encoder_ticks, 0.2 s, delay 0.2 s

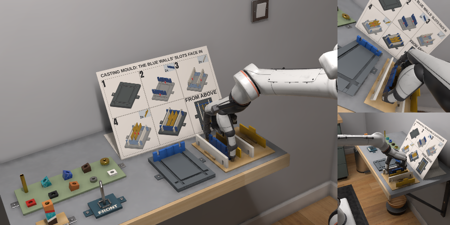R joints -11 -15 120 -24 45 7, 540 74 42, 0 0 -100, 100 0 0, 77, tips 22 -1 176, 22 133 178, 9 62 105, -14 57 93, -30 55 84. Torso joints 311. Camera -462 752 803, 79 -40 -47, -48 -87 -8
1917,1880,3419,1773,2559,2128,77,22,-1,176,22,133,178,9,62,105,-14,57,93,-30,55,84,311

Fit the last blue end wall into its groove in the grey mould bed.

1917,1880,3419,1773,2559,2128,59,22,16,178,21,121,181,9,61,100,-14,57,90,-29,56,80,311
